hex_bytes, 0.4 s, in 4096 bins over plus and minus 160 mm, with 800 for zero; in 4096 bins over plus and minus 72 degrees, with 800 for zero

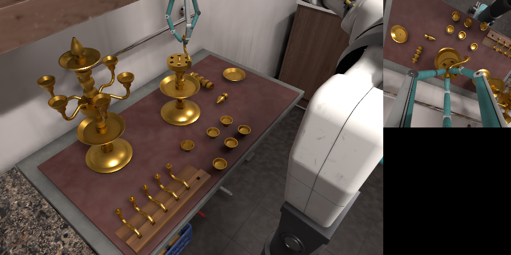R -20 461 877, 0 100 -3, -72 -3 -69, 9, tips 0 -10 197, 9 6 199, -10 6 198. Base. Camera 791, 0 70 71, 100 -1 0

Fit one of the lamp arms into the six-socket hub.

4F965783C7FD80890FE4D800800800800800800800800800800800800
